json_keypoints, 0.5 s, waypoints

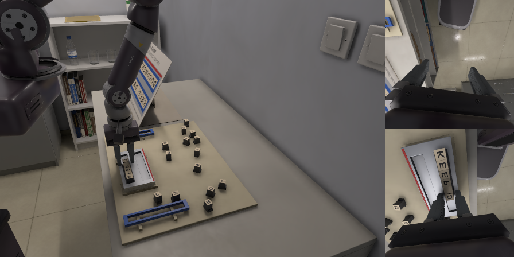R 123 -351 869, 0 1 -100, -27 96 1, 28. L 350 -16 1031, 0 0 -100, 0 100 0, 94. Base. Camera -559 -495 1381, 86 -8 -51, -9 -100 2
{"right": {"points": [122.5, -351.5, 989.4, 129.3, -374.0, 869.3, 116.2, -327.7, 869.5]}, "left": {"points": [350.2, -16.7, 1151.2, 350.0, 40.5, 1031.4, 350.0, -73.5, 1031.1]}, "base": [0.0, 0.0, 0.000]}

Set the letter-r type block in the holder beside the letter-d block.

{"right": {"points": [117.6, -359.5, 1010.9, 121.3, -382.8, 890.8, 113.4, -335.3, 891.0]}, "left": {"points": [350.7, -16.2, 1151.1, 350.5, 41.0, 1031.2, 350.5, -73.0, 1031.0]}, "base": [-0.1, 0.0, 0.001]}
